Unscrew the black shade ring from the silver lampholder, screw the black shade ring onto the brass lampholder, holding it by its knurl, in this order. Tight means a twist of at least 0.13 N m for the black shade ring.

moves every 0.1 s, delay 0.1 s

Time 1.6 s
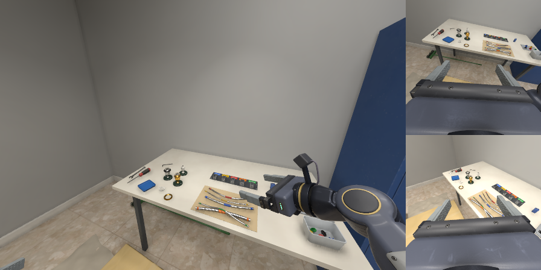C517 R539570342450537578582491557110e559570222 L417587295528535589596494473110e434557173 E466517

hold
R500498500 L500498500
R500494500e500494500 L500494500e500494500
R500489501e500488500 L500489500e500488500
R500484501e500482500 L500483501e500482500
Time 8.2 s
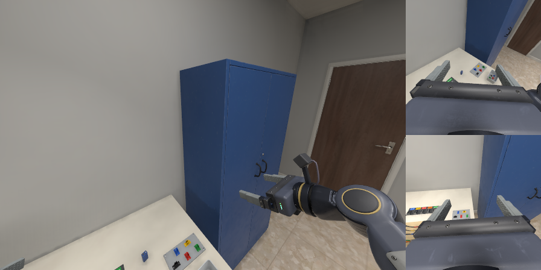C517 R539570343450537578582491557110e559569222 L417587295528535589596494473110e434557173 E466517

hold
E502501
E516505
E540512
E570522
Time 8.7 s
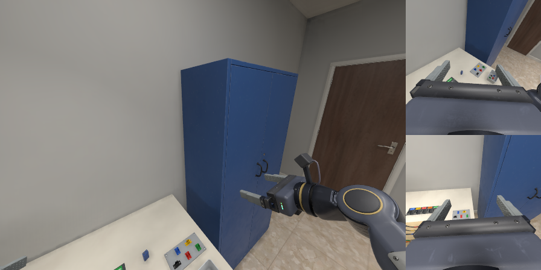C518 R543570341452537580584491554110e559569220 L420586298531535588595494469110e433557175 E467518

E601532
E628540
E649547
E661550
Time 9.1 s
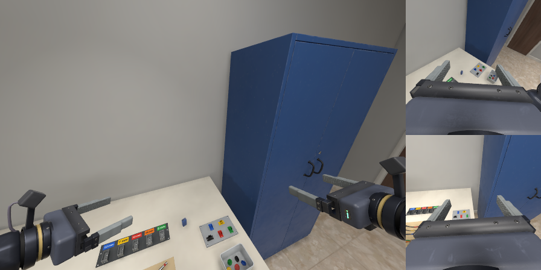C525 R586567313490537592599491514110e550566197 L456583325565535568574494433110e417554208 E492525

E663551
E657549
E643545
E622538
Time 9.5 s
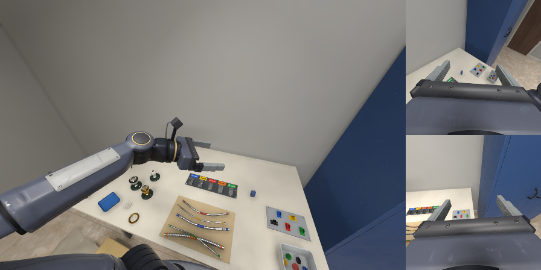C539 R621562231557537574581491442110e515561172 L535578330593535504507494400110e426549272 E536539

E592529
E558518
hold
hold
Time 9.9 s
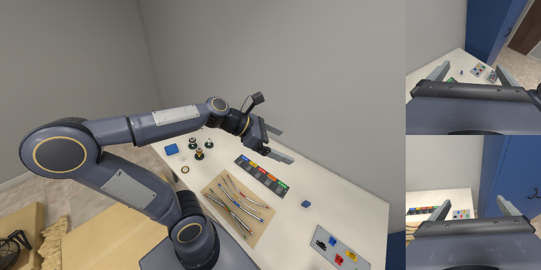C545 R615560193577537552559491419110e496559171 L565576314590535474475494403110e444547294 E554545

hold
hold
hold
hold
L499502503503501500482
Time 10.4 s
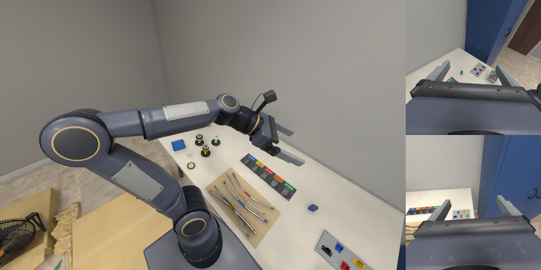C545 R615560192578537551557491419110e495559171 L567576313590535473474494404110e444546295 E555545

L496505507508501500500
L492509514515502501500
L488512521522504501500
L485517527528506502500
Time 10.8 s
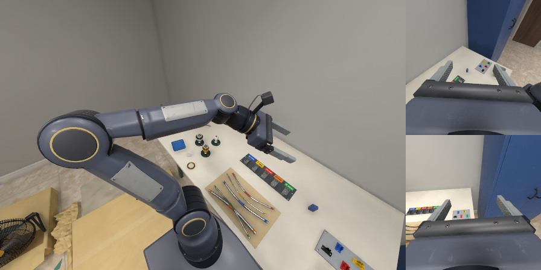C545 R615560192578537551558491419110e495559171 L562580320588542479469518407092e444547294 E555545

L482521532534508504500
L479524537539511506500
L477526540541513508500
L475529543543516511500
